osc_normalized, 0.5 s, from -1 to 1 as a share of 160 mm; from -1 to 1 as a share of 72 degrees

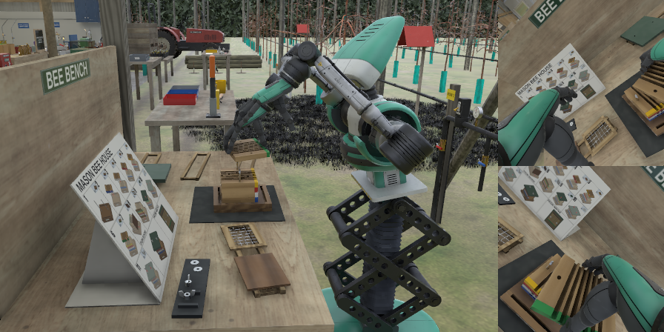R 495 155 170, 0 1 -100, 97 25 0, 96, tips 15 -14 122, 21 109 123, 4 108 124, -13 108 121, -28 103 103. L 457 364 282, 1 0 -100, -100 0 -1, 96, tips 15 25 116, 21 -118 117, 4 -119 118, -13 -119 114, -28 -113 96. Base. Camera 552 1513 547, -4 -95 -30, -100 5 0

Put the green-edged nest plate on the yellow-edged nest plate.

[0.130, 0.150, -0.062, 0.001, 0.000, -0.133, -0.92, 0.000, 0.000, 0.000, 0.000, 0.000, 0.000, 0.000, 0.000, 0.000, 0.000, 0.000, 0.000, 0.000, 0.000, 0.000, 0.000, 0.000, 0.000, 0.000, 0.000, 0.000, -1.00, 0.000, 0.000, 0.000, 0.000, 0.000, 0.000, 0.000, 0.000, 0.000, 0.000, 0.000, 0.000, 0.000, 0.000, 0.000, 0.000, 0.000, 0.000]
